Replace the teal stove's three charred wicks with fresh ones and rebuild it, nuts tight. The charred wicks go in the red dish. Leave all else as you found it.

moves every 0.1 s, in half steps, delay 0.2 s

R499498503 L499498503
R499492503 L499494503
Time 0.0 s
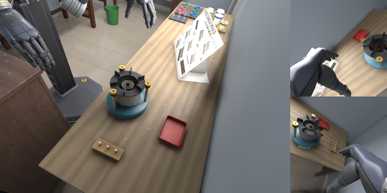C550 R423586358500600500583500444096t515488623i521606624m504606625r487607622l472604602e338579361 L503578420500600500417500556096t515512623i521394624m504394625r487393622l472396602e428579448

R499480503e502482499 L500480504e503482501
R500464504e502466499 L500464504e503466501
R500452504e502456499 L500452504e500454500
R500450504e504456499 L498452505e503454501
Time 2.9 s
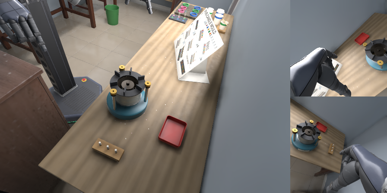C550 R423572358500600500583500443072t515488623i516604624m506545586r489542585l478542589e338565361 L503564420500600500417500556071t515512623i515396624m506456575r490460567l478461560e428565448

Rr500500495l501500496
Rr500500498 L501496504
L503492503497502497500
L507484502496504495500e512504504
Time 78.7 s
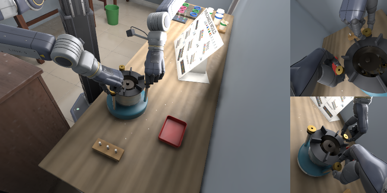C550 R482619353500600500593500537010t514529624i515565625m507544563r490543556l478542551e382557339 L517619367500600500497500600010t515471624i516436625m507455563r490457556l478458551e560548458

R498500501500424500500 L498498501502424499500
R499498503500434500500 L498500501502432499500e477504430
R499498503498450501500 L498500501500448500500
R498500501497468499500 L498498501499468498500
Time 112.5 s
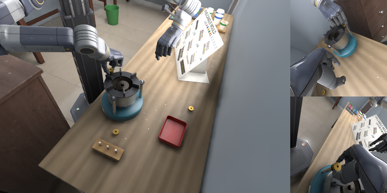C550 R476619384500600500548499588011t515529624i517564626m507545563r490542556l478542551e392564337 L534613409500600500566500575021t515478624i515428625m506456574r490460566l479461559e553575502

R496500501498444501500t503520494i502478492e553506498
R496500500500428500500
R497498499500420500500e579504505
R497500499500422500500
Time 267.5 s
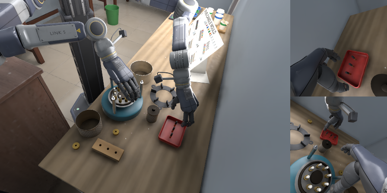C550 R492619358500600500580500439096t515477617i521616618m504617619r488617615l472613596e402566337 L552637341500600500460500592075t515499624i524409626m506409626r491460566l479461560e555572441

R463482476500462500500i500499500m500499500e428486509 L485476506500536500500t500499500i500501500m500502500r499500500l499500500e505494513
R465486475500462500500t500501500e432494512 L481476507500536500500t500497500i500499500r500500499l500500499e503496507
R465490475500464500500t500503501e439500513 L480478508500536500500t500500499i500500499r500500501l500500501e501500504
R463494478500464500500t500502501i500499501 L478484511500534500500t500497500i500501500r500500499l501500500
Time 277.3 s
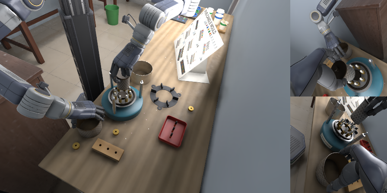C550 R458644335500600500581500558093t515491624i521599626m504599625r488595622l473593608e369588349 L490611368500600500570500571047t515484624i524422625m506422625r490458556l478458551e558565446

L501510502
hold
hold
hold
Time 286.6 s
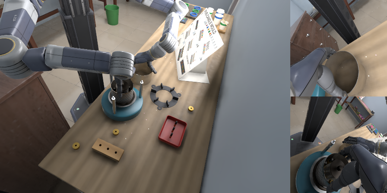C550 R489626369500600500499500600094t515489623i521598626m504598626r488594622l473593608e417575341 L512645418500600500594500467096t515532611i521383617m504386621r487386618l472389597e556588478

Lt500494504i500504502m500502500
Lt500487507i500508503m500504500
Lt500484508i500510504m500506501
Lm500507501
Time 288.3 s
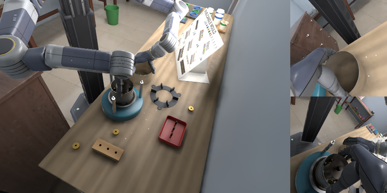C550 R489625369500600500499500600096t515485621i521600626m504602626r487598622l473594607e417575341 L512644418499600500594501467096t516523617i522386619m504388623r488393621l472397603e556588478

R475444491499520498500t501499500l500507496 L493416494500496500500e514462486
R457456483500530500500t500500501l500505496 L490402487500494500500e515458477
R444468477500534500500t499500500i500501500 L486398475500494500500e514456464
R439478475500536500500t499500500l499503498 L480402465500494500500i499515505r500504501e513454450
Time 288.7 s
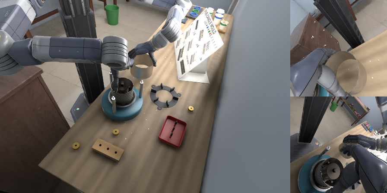C550 R486614367500600500510500599096t516480618i521613620m504614621r487614617l473608600e413570339 L511628417500600500595500469096t516523617i522386619m504388623r488393621l472397603e558582477

R441486476500538500500e412498500 L477412451502492499500e509454436
R444492477500536500500e414498506 L472422440500492500500e502456424
R444494477500536500500e417502513 L466434430500494500500e497460415
R446496476500536500500e419506519 L462448418500494500500e489468407
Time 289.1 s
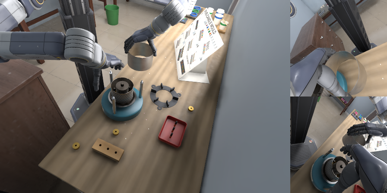C550 R473609362500600500537500593096t515480619i521614620m504614621r487615617l472612597e394569338 L507608408500600500597500474096t516523617i522386619m504388623r487393621l472397603e561572467

R446498478500536500500e421504523 L459464411500492500500e481472407
R446498478500536500500e425504527 L458478409499492498500e475476409
R446500478500536500500e426504531 L459488411497494499500e466482414
R446500478500536500500e430506536 L463498418498496501500e466490423
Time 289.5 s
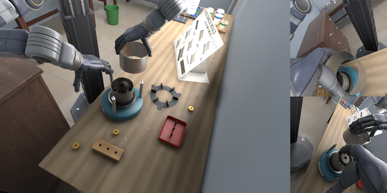C550 R461609356500600500561500579096t515480619i521614620m504614621r487615617l472612597e375570342 L499598389500600501598500479096t516523617i522386619m504388623r487393621l472397603e558564448

R444500479500536500500e432506540 L469508431498496501500e464498437
R444502477500536500500e434506545 L474518446497496499500t497492502i499516505m501514502r501505501e472504451
R441506476500536500500e437504548 L484526465e478510470
R439508477500536500500e442502551 L494530485498498501500e489514489
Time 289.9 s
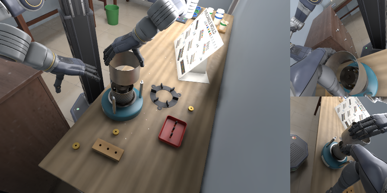C550 R449609351500600500581500559096t515480619i521614620m504614621r487615617l472612597e359571350 L491599371500600501598500483096t516523617i522386619m504388623r487393621l472397603e551562431

R447514480501532502500 L499526498
R457520484500526500500
R473518491500516500500 L501500504
R488508496
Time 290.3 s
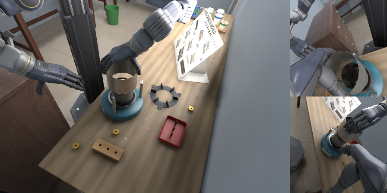C550 R437612345500600500593500536096t515480619i521614620m504614621r487615617l472612597e345573361 L490605368500600500599500484096t516522617i522386619m504389623r488393621l472397603e548564427

hold
hold
hold
hold
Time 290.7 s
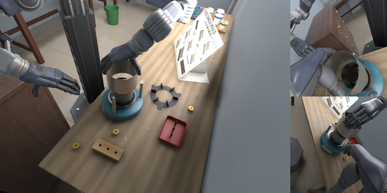C550 R434614344500600500595500532096t515480619i521614620m504614621r487615617l472612597e342574365 L490605368500600500599500484096t516522617i522386619m504389623r488393621l472397603e549565427

hold
R502498506500502500500 L500498506
hold
hold
hold
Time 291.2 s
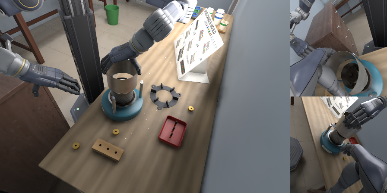C550 R435614344500600501595500531096t515480619i521614620m504614621r487615617l472612597e342574365 L490605368500600500599500484096t516522617i522386619m504389623r488393621l472397603e549565428

L501516504
L501534504
L500544504501500502500
L499544503e499520503
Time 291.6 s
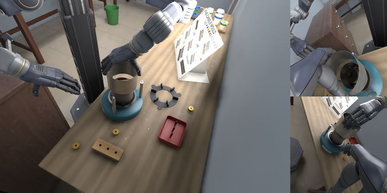C550 R435614344500600501595500531096t515480619i521614620m504614621r487615617l472612597e342574365 L490607368500600500599500484096t516522617i522386619m504389623r488393621l472397603e549565428

L501544502501500502500
L501542504
L501542504
L501540502
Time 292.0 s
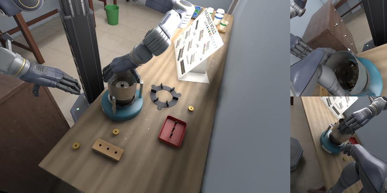C550 R435614344500600501595500531096t515480619i521614620m504614621r487615617l472612597e342574365 L490618368499600501599502484096t517522617i522386619m504389623r488393621l472397603e549571429

L501534502
L500524504e497506499
L500512504
hold
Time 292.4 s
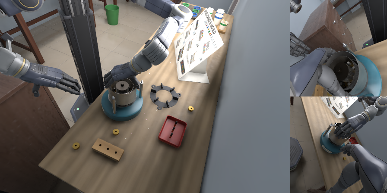C550 R435614344500600501595500531096t515480619i521614620m504614621r487615617l472612597e342574365 L490626368498600501599502484096t516522617i522386619m504389623r488393621l472397603e548576429

Li498517505r502505502
L501498504
hold
Rt500501500i499499500m500493501r500499501
Rt500503502i497496502m500469498r500482503l501492505
Rt500506503i495494503m501440477r501443491l503463510
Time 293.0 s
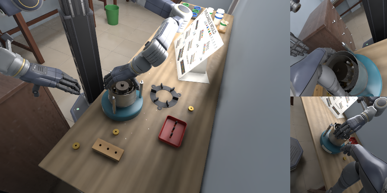C550 R435614344500600501595500531096t515480619i521614620m504614621r487615617l472612597e342574365 L490627368498600501599502484096t516522617i521386619m504389623r488393622l472397603e548576429

Rt500507504i495494503m502444462r502431461l506434491
Ri497495502m504468462r502453449l506442463
Rr501485463l507472454
Rl501495475
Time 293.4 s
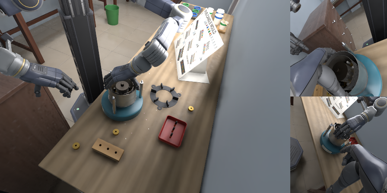C550 R435614344500600501595500531081t515485622i516608623m504554599r488555605l472567606e342574365 L490627368498600501599502484096t516522617i521386619m504389623r488393622l472397603e548576429

Rm500499495r501500496l500499494
Rl501500498
Lt497492503i499514505m501512502r501504501
Rm500500499r500500499l500500498 Lt497497501i499506502m500505501r500502500l500499500
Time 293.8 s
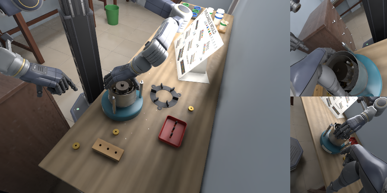C550 R435614344500600501595500531072t515488623i515605624m506544577r490540568l478539563e342574365 L490627368498600501599502484096t516522617i521386619m504389623r488393622l472397603e548576429

Rl500500498 Lt500501500i500499500m500499500r500499500
Lt500501499i500498499m500498499r500498499l500499499
Lt501503498i500498498m500498498r501497498l500498499
Lt501504497i500498497m500497497r501496498l500496498
Lt499508494i500491492m500491491r500483488l500486489
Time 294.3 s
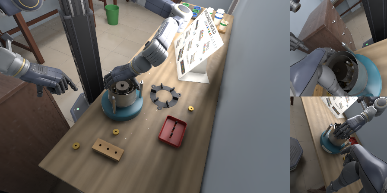C550 R435614344500600501595500531072t515488623i515605624m506544575r490540566l479539560e342574365 L490627368499600501599501484096t516524617i521383618m504386623r488391621l472396602e548576429

L501488502t498509491m500488489r500486490l499483485
L501476502t499504496i500494496m500491493r499490492l498487488
L499462503r500496496l499495495
L499456503t500498502l500499499
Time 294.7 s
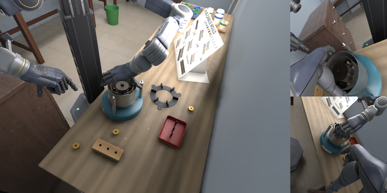C550 R435614344500600501595500531072t515488623i515605624m506544575r490540566l479539560e342574365 L490625368499600501599502484096t515534608i522375610m504375612r488376611l471381590e548576429

L501468502r500499499
hold
Lm500501500
hold
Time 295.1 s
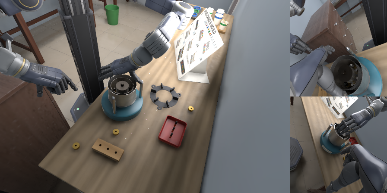C550 R435614344500600501595500531072t515488623i515605624m506544575r490540566l479539560e342574365 L490618368499600501599502484096t515533610i522374610m504373612r488373608l470378587e548573429

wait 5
Li499501501
Lt500497503i498504504m500511504r500504502
Lt502492507i496510508m500544503r499530509l501512510
Lt502486510i495516511m501571481r500571493l504550518
Lt500484509i496516509m502563461r502576465l507576494
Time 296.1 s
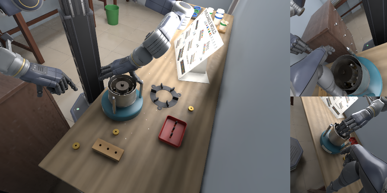C550 R435614344500600501595500531072t515488623i515605624m506544575r490540566l479539560e342574365 L490618368499600501599502484096t515532611i521375612m504377613r488374608l470378587e548573429

Lt499488506m502533466r503548455l507563462
Ll503529460
Lm500502494r501502490
Lm500501496l501500493
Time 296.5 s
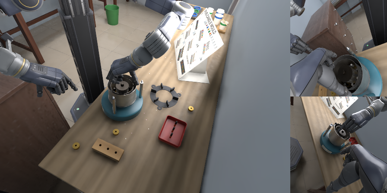C550 R435614344500600501595500531072t515488623i515605624m506544575r490540566l479539560e342574365 L490618368499600501599502484077t516515622i515393623m506454582r489458581l477457584e548573429

Lm500501497r500500495l501500495
Rt500506502i500488502 Lt500493502i500506502
Rt500512502i500482502 Lt500488502i500512502
R508494503t500511501i500485501 L501500502500498500500i500512501
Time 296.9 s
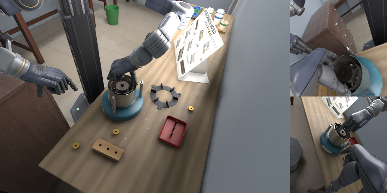C550 R435614344500600501595500531072t515488623i515605624m506544575r490540566l479539560e342574365 L490618368499600501599502484072t515513623i515394624m506456575r490460569l479461561e548573429

R523484508t500511500i500489500 Lt500489500i500511500
R544476513t500509500i500489500 L501492504t500491499i500510499
R565478518t500510500i500489500e541478452 L505474507t500491499i500511500e504482500
R582486522498502501500t500510500i500489500e555478444 L515464511500498500500t500489500i500512500
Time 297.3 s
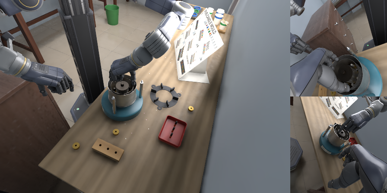C550 R437612345500600501595500531049t515501625i515586626m506544575r490540566l479539560e343574364 L490619368499600501599502485052t516499625i515409626m506457575r490460566l479461559e548573429

R594492525t500509500i500488500e567478440 L533468524500496500500t500488500i500512500
R599494528500502500500t500509500i500494500e575480440 L553478537500494500500t500489500i500512500
R601496527t500509500i500495500e586484445 L570488548500490500500t500491500i500507500
R600498525499504498500t500511500e587484453 L579494553500488500500t500491500i500505500
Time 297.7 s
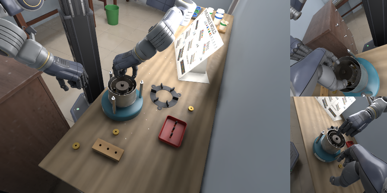C550 R454609349500600500595500530029t515513625i515571626m506544574r490540566l479539560e355569352 L493613370499600501599501486030t515486625i515424625m506457574r490460566l479461559e551569432

R598502526t500504499i500493499 L583504558500488500500t500500499
R596504525499504498500t500502499i500499499 L583510558500486500500t500494499i501511498m500500498r500500498l500500499e523510579
R598504524t500503500i500501500 L581518554499486498500t499497500i499502500m500499500r500499500l500500501e517508581
R598508524 L581528552499486498500t500493499i500505499m500500499r500500499l500499500e510512575
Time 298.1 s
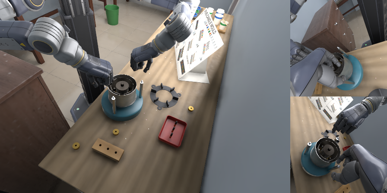C550 R476609354500600500596500529015t515524625i515566626m506544574r490540566l479539560e375565341 L510612381499600500600501495017t516476624i516432625m506457574r490460566l479461559e558570448

R596510525500504500500 L576538552502486499500t500501501i499496501m500500501r500500501l500500501e504520565
R595512523 L570548546502486499500t500501501e499524558
R595516523499504498500 L560560539499488498500e495528547
R593520524 L547572533499488498500i500499500e492532540
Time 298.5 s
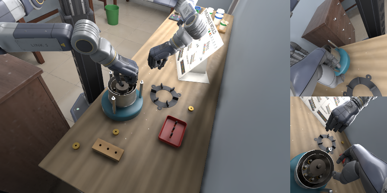C550 R498611359499600501596500526013t515527625i515566626m506544574r490540566l479539560e397563337 L528618393499600500600501506010t515471624i515437625m506457573r490460566l479461559e560573466

R590524523497502499500 L534578525501488497500e489536528
R590530521497504499500 L522576517501490497500e489536515
R588538521499504498500 L512568508500492500500e488532509
R581546520 L504558505500494500500e490526502
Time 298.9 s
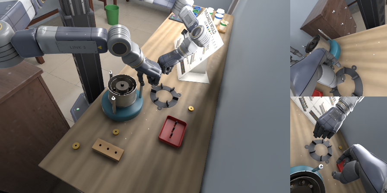C550 R519615364499600500597501524013t515527625i515566626m506544574r490540566l479539560e418564340 L539633400500600500599500515013t515473625i515434625m506456574r490460566l478461560e559580476

R574556518499502498500 L501548502e493520498
R562564515499504498500 L498534501499498498500
R547570511 L496514500
R535570508
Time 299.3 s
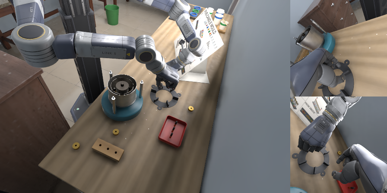C550 R538625369499600500597501522013t515527625i515566626m506544574r490540566l479539560e437569348 L542647401500600500598500520013t515473625i515434625m506456574r490460566l478461560e557586477

R519568505499502498500
R507560502e512528521
R502548499
R498532501
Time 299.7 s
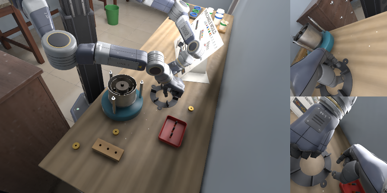C550 R547641371499600500598501521013t515527625i515566626m506544574r490540566l479539560e445578356 L541649401500600500598500520013t515473625i515434625m506456574r490460566l478461560e556587477

R496514501
hold
hold
hold
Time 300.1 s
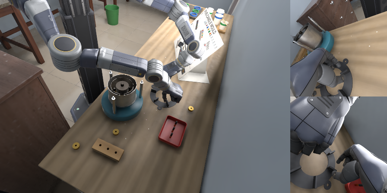C550 R547649371500600500598500520013t515527625i515566626m506544574r490540566l479539560e446581358 L541649401500600500598500520013t515473625i515434625m506456574r490460566l478461560e556587477

hold
hold
R496498500 L496498500
hold
R496498500
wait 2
R496508501500502500500 L498508501500502500500
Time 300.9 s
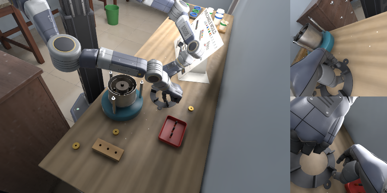C550 R547649370500600500598500520013t515527625i515566626m506544574r490540566l479539560e446581358 L541649401500600500598500520013t515473625i515434625m506456574r490460566l478461560e556587477

R494520502500504500500 L499520503500504500500
R494526502500504500500 L499526503500504500500
R496524500500504500500 L498526501
R496520501 L498522501500502500500
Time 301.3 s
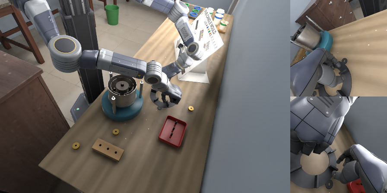C550 R547652371500600500598500518013t515527625i515566626m506544574r490540566l479539560e446582358 L541652401500600500598500518013t515473625i515434625m506456574r490460566l478461560e556588476

R496516501 L498516501
R496508501 L498508501
R496502501
hold
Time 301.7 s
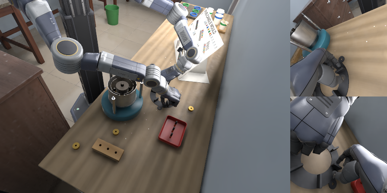C550 R547656371500600500599500517013t515527625i515566626m506544574r490540566l479539560e446585359 L541656401500600500599500517013t515473625i515434625m506456574r490460566l478461560e555591475

hold
Rt500505500i500495500 Lt500494500i500504500
Rt500506500 Lt500493500i500505500
Rt500506500i500494500 Lt500494500i500505500
Rt500506500i501494500 Lt500494500i500505500
Rt500505500i501494500 Lt500494500i501505500
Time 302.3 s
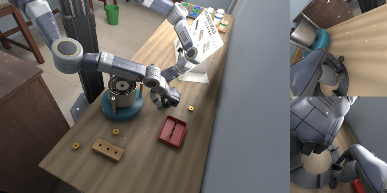C550 R547656371500600500599500517007t515531625i516563626m506544574r490540566l479539560e446585359 L541656401500600500599500517007t515469625i515437626m506456574r490460566l478461560e555591475

Rt500505500i501494500 Lt500494500i501506500
Rt499506500i500495500 Lt500494500i501506500
Rt500506499i500499499 Lt500499499
Rt500506498i501492497 Lt501490497i501508497m500500499r500500499l500500499
